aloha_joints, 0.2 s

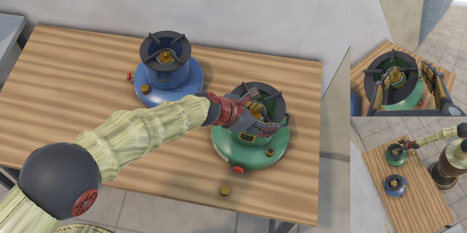R joints 18 -24 96 59 -73 19 -88, 630 -286 221, 52 -50 -69, -70 -72 -1, 76. Torso joints 246. Camera 54 -287 1151, 45 22 -86, 37 -93 -5
[0.316, -0.420, 1.670, 1.033, -1.282, 0.332, -1.542, 0.58, 0.246]

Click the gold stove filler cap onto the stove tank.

[0.319, -0.429, 1.595, 1.102, -1.242, 0.328, -1.592, 0.58, 0.246]
